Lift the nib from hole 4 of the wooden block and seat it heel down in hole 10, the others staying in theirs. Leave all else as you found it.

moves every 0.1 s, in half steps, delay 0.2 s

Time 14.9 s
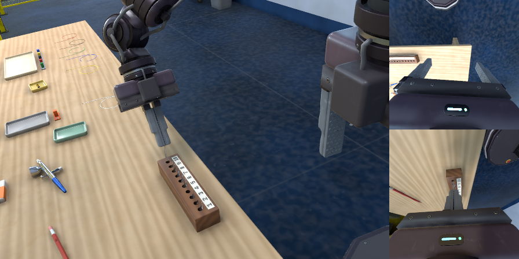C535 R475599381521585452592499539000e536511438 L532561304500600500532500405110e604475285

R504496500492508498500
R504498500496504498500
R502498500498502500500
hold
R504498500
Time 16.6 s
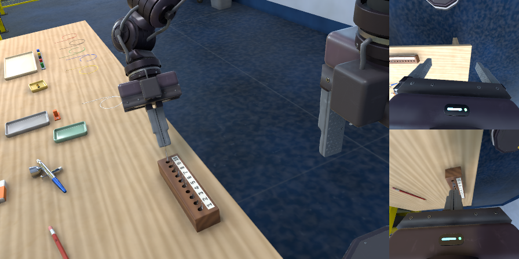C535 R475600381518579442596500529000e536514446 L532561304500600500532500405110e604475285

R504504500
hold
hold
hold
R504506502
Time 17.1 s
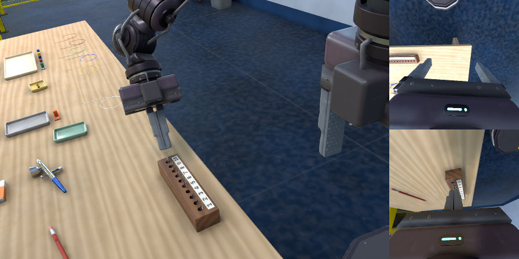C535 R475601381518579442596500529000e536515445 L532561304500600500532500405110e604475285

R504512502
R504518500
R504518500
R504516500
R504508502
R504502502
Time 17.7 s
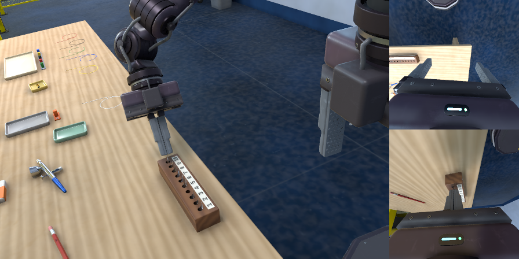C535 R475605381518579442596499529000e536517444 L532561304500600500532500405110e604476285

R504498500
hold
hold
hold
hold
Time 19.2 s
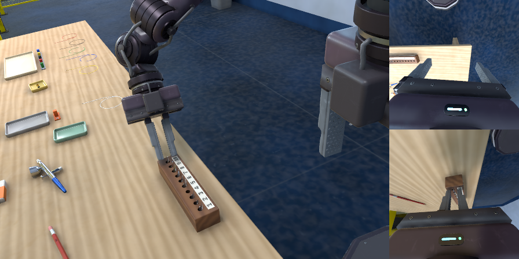C535 R475607381518579442596499529019e536519444 L532561304500600500532500405110e604475285

R504492500
R504486500
R504472500
R506456500
R508442496
R510432490
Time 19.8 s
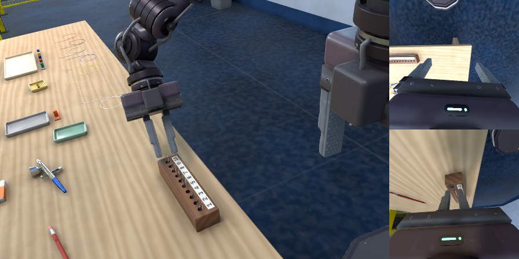C535 R475604381518579442596500529019e536517444 L532561304500600500532500405110e604476285

R510432484
R510438484
R510454488
R508470492
R506482496
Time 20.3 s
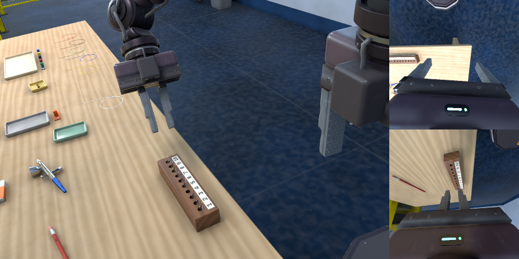C535 R476587378518579442596500529019e537506448 L532561304500600500532500405110e604475285

hold
R504498500
hold
hold
hold
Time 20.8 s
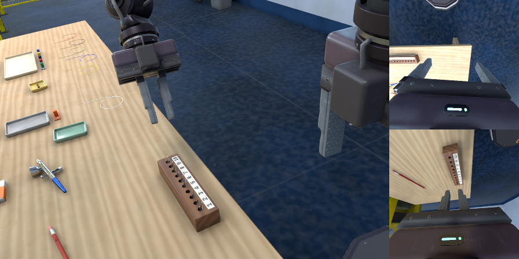C535 R477583377518579442596500529019e537504448 L532561304500600500532500405110e604476285

hold
hold
hold
hold
hold
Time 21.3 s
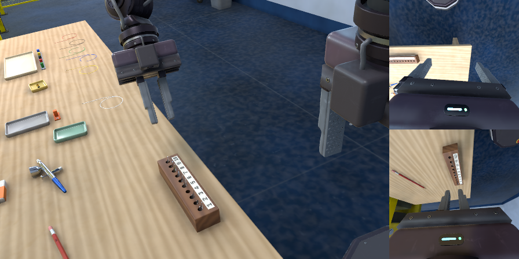C535 R477583376518579442596500529019e537504448 L532561304500600500532500405110e604475285

done
